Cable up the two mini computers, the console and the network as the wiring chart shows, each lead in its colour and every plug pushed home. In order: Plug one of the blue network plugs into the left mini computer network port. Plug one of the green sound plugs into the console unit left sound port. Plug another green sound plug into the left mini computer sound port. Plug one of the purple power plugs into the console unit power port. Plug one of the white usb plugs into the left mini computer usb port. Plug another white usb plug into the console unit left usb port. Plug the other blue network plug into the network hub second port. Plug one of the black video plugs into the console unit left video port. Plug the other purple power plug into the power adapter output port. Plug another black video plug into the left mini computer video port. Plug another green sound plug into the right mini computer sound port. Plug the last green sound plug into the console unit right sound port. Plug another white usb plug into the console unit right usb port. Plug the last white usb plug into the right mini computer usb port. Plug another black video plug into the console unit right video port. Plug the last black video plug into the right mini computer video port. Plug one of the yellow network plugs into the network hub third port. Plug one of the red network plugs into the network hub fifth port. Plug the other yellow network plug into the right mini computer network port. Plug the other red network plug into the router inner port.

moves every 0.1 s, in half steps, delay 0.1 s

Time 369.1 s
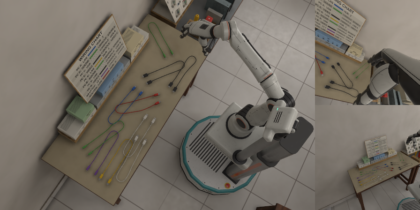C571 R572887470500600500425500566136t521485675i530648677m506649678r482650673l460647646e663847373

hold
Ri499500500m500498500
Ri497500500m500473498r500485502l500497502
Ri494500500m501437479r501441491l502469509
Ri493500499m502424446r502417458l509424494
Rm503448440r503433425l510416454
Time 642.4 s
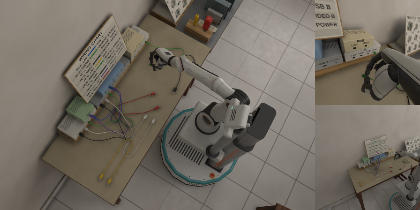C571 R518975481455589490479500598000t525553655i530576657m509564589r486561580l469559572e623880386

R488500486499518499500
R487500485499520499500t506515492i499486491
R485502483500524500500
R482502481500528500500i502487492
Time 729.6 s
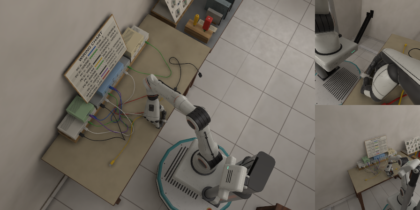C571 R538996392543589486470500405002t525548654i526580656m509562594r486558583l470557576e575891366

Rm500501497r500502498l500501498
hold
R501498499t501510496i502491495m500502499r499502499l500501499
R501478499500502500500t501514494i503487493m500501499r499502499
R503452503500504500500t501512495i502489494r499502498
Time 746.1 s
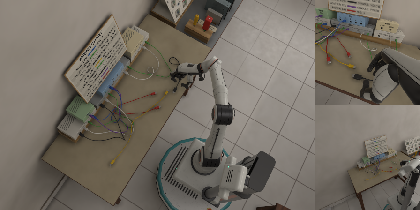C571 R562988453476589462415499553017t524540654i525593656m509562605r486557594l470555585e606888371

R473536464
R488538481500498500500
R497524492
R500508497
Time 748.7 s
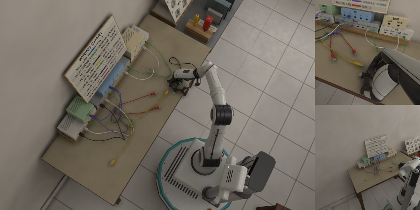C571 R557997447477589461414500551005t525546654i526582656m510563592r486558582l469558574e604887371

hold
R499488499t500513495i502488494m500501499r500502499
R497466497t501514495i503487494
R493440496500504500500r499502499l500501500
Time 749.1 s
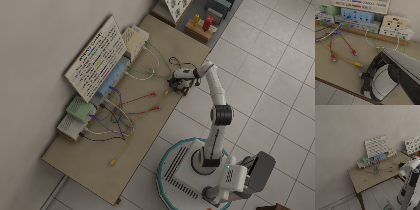C571 R557995447477589461414501551005t524547654i526582656m510564589r486560580l469559572e604887370

R484420493500510500500t501508497i502491496
R477412489500514500500t500507498i500492496
R471412487500514500500t501509497i501491495
R466416484500514500500t501510496i501489495
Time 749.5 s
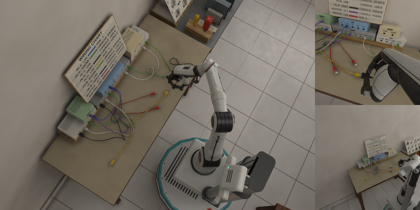C571 R553978445474589463419500558005t524547654i526582657m510564589r485561579l468560572e603883360

R460416481500516500500t501512495i502488494
R458418477500516500500t501513495i502487493
R458418477501516501500t502515494i503485492
R457420479500516503500
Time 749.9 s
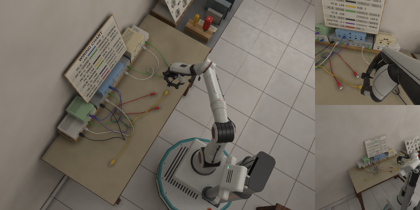C571 R544960442470589466426501567005t524547654i525582657m510564589r485561579l468560572e603880346

R455418477499516501500
R455420477500514500500
R455422477501514501500
R453424477501514501500
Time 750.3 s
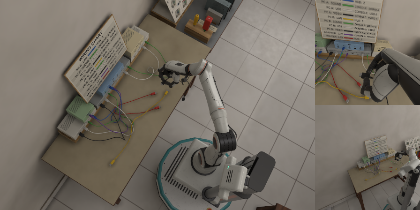C571 R534943437466589470435500576005t525547654i526582657m510564589r485561579l468560572e603879335

R447426475499514501500
R445432473500512500500
R441434472501512501500
R438434469501512501500
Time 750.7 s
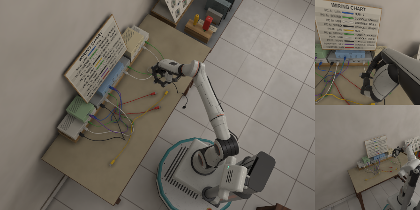C571 R522927432463589474443500582005t525547654i526582657m510564589r485561579l468560572e605879328

R438436469500510500500
R440438471499510501500
R438436472500512503500
R441438472501510501500
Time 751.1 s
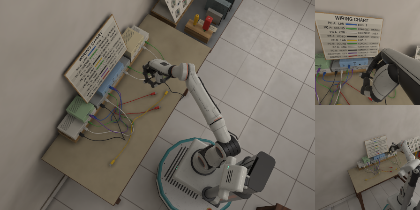C571 R508913426461589477450500587005t525547654i526582657m510564589r485561579l468560572e607879327

R440438471500510500500
R444444475499510501500
R454452479500508503500
R471470487500504503500
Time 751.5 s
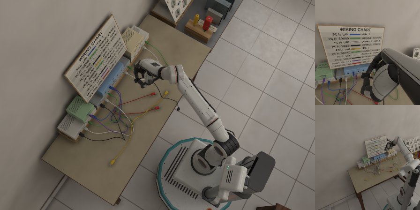C571 R495901421460589481458500591005t525547654i526582657m510564589r485561579l468560572e605878331

R490486493
hold
Rt501513495i502487493
Rt501508497i502491496m500501499
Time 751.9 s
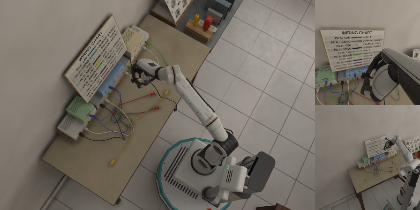C571 R493898419459589481459500591005t525547654i525582657m510564589r485561579l468560572e604878332

R501500499500500500500t501506498i502493497
hold
Ri501493496
R501498501m500499501
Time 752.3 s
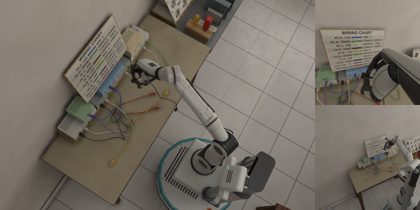C571 R493898419458589481459500591006t525547655i526582657m509565588r485561579l468560572e604878332

hold
hold
hold
hold
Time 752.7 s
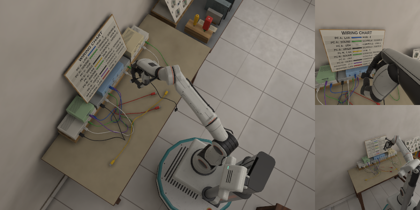C571 R493898420458589481459500591005t525546655i526582657m510564589r485561579l468560572e604878332

R518496498
R538490497497498503500
R558484500497496506500
R568482501496496507500t500508497i501492496
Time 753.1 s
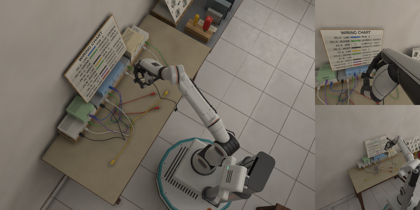C571 R498897419457588480458500591005t525546655i526582657m510564589r485561579l468560572e605879330

R575482499496496507500t501509496i502491495
R575482499496496507500t501511496i502489495
R576480500496494507500t501512495i502488494
R576480500495494506500t501513494i502487493
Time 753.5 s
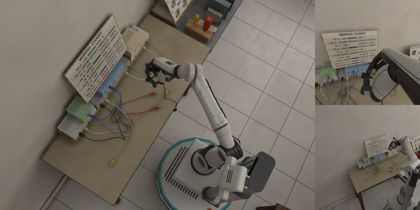C571 R514893419452585476455500589005t525547654i526582657m510564589r485561579l468560572e609879323

R575480502495494506500t502515494i503485492
R575480505495494506500
R574480506495494506500
R574478506495494506500t501515494
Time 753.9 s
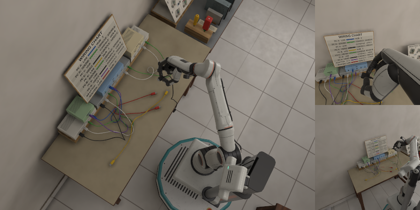C571 R530888420448581472452500588005t525547654i526582657m510564589r485561579l468560572e608880319

R572476508495494506500
R572476510495494506500
R571476512493492504500
R571474512492492506500
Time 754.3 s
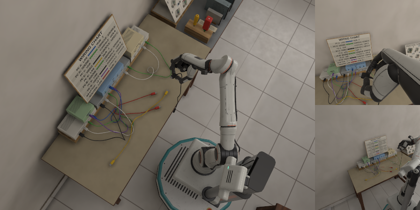C571 R546883421445577468449499586005t525547654i526582657m510564589r485561579l468560572e605879320

R568472515492496509500
R568466518492498509500
R560460521490502510500
R552454527491506513500
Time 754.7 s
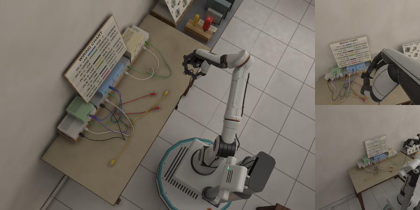C571 R561876424440571463448499585005t525547654i526582657m510564589r485561579l468560572e603879328

R542448531488510516500
R532444533486514517500
R525442532488516519500
R521440533489518520500
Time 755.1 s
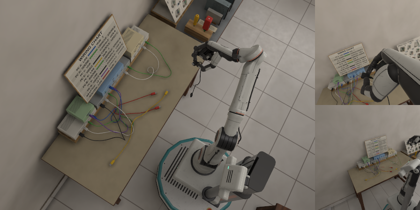C571 R569863431428560464456501590005t525547654i526582657m510564589r485561579l468560572e606879338

R518442536492520520500
R518444539492520520500
R516450548494520521500
R512460558495520520500
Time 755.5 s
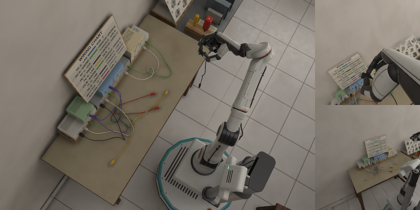C571 R573850440416547472469501595005t525547654i526582657m510564589r485561579l468560572e609879344

R505474565495520517500
R498484569495518514500
R492494572498516511500
R491500574499516510500
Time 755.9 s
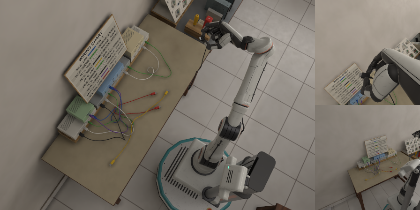C571 R573844454409538481480501598005t525547654i526582657m510564589r485561579l468560572e611881351

R492504572499516510500
R491504565500514508500
R492504553500512506500
R493502537499510504500
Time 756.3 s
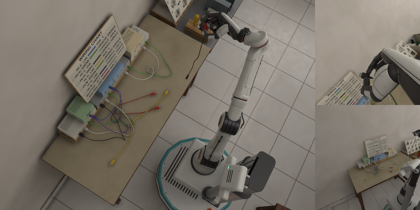C571 R572845470406533489489500599005t525547654i526582657m510564589r485561579l468560572e612883358

R495500520
hold
Rt501513495i502487493
Rt501508497i502491496m500501499
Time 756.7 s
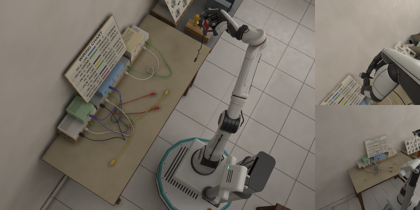C571 R571845474405532492492501600005t525547654i526582657m510564589r485561579l468560572e612884361

Rt501506497i502493496
hold
Ri501493496
R499498499m500499501
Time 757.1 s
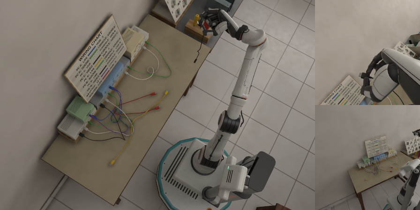C571 R571845474405532493493501600006t525546654i526582657m509565588r485561579l468560572e612883360

hold
hold
hold
hold
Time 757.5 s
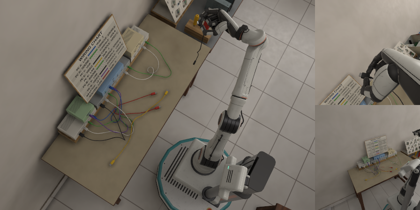C571 R571845474405532493493501600005t525546654i526582657m510564589r485561579l468560572e612884360

hold
hold
hold
hold
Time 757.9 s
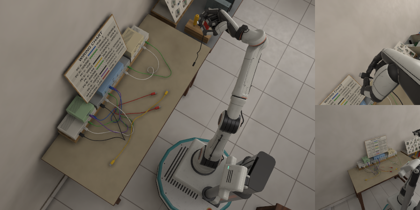C571 R571845474405532493493501600005t525546654i526582657m510564589r485561579l468560572e612884360

hold
hold
hold
hold
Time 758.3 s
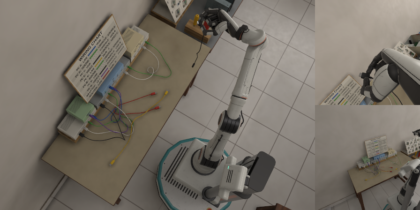C571 R571845474405532493493501600005t525546654i526582657m510564589r485561579l468560572e612884360

hold
hold
hold
hold
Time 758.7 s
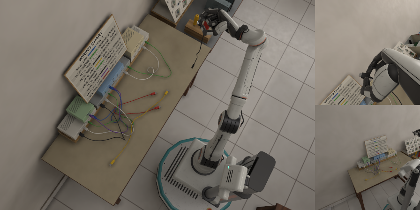C571 R571845474405532493493501600005t525546654i526582657m510564589r485561579l468560572e612884360

hold
hold
hold
hold
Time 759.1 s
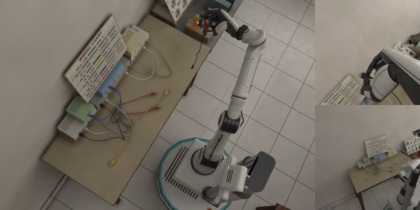C571 R571845474405532493493501600005t525546654i526582657m510564589r485561579l468560572e612884360

hold
hold
hold
hold
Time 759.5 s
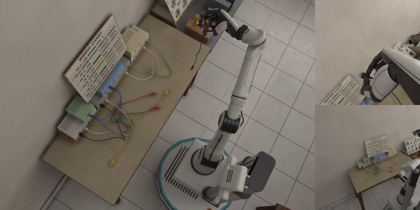C571 R571845474405532493493501600005t525546654i526582657m510564589r485561579l468560572e612884360

hold
hold
hold
hold
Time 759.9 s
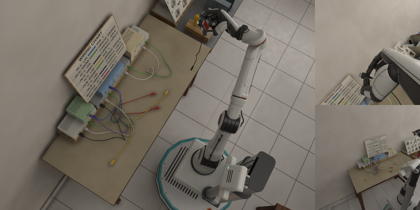C571 R571845474405532493493501600005t525546654i526582657m510564589r485561579l468560572e612884360

hold
hold
hold
hold
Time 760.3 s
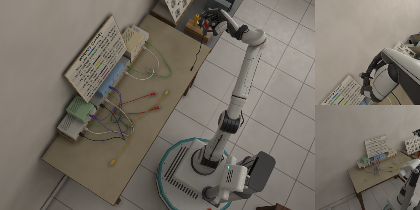C571 R571845474405532493493501600005t525546654i526582657m510564589r485561579l468560572e612884360

hold
hold
hold
hold
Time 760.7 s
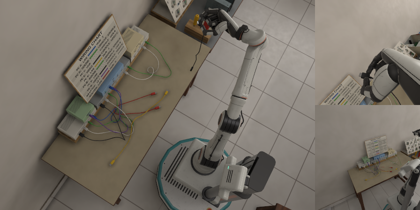C571 R571845474405532493493501600005t525546654i526582657m510564589r485561579l468560572e612884360

hold
hold
hold
hold
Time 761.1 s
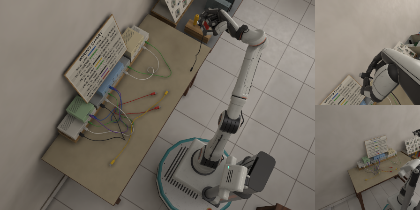C571 R571845474405532493493501600005t525546654i526582657m510564589r485561579l468560572e612884360

hold
hold
hold
hold
